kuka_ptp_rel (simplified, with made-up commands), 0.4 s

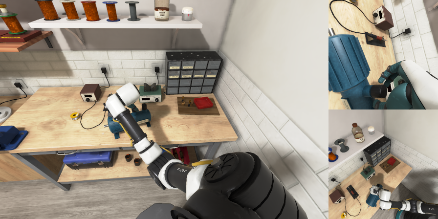R joints 30 7 97 -14 -87 -11, 557 -349 963, -1 -41 -91, 100 -4 1, 35, tips 15 22 124, 24 72 126, 6 72 125, -10 40 66, -21 39 59. Torso joints 358. Base. Head -46 42. Camera 65 -63 1465, 50 -53 -68, -72 -70 2

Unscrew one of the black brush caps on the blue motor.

PTP_REL {A1 2.77, A2 -2.48, A3 -5.77, A4 -8.89, A5 -1.64, A6 9.07}
GRIP(35.0)
